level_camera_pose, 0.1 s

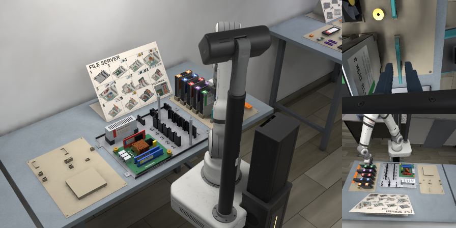R 217 1112 1587, 0 100 0, 62 0 -79, 20. Base. Camera 1208, -1 59 80, 100 1 0
R554778647500600500562500421020 B500500500

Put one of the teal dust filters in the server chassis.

R554782647
